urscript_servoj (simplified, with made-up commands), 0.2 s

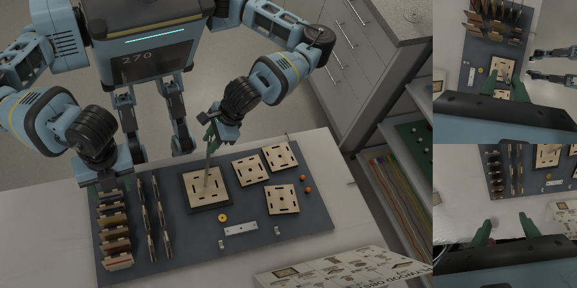R joints -48 146 93 76 100 -104 44, 569 -231 453, 8 -1 -100, 1 100 -1, 60. L joints 114 33 -85 106 -78 77 -25, 454 54 318, -4 -36 -93, -99 13 -1, 32. Torso joints 447. Base. Camera 984 -207 1250, -47 25 -84, 38 92 7
right: servoj([-0.8435, 2.5484, 1.6150, 1.3337, 1.7376, -1.8177, 0.7758])
right: rq_move(115)
left: servoj([1.9948, 0.5845, -1.4797, 1.8518, -1.3570, 1.3359, -0.4429])
left: rq_move(181)
set_torso([0.447])
set_base([0.000, 0.000, 0.0000])

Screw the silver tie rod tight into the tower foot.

right: servoj([-0.8428, 2.5478, 1.6156, 1.3345, 1.7379, -1.8178, 0.7762])
left: servoj([2.0619, 0.5019, -1.5375, 1.8198, -1.3812, 1.4384, -0.3837])
set_base([0.000, 0.000, -0.0001])
